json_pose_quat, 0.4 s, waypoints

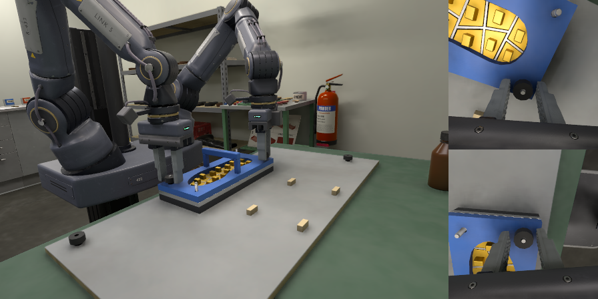R 375 -124 66, 0 0 -100, -99 -17 0, 33. L 460 126 64, 0 0 -100, -28 96 0, 33. Base. Camera 831 -477 266, -62 74 -25, 77 63 -6
{"right": {"position": [0.375, -0.124, 0.066], "rotation": [0.001, 0.765, -0.644, 0.000], "gripper": 0.033}, "left": {"position": [0.460, 0.126, 0.064], "rotation": [0.001, 0.141, -0.990, 0.001], "gripper": 0.033}, "base": [0.000, 0.000, 0.000]}

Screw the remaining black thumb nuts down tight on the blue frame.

{"right": {"position": [0.375, -0.143, 0.090], "rotation": [0.001, 0.833, -0.553, 0.000]}, "left": {"position": [0.471, 0.142, 0.089], "rotation": [0.001, 0.232, -0.973, 0.001]}}
